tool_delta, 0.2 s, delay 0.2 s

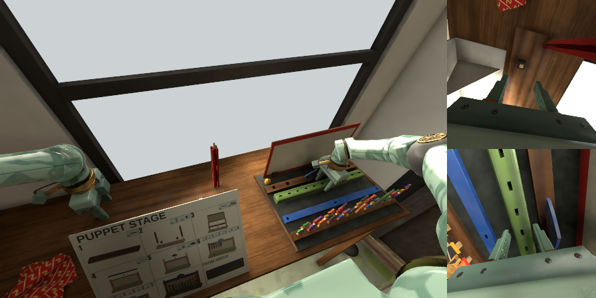R 441 640 449, -1 100 0, -29 0 96, 47. L -366 499 262, -1 100 1, -32 -1 95, 54. Base. Camera 688, 0 69 72, 100 0 0

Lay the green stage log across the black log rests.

R500500525500500500500 L500500500 B500500500
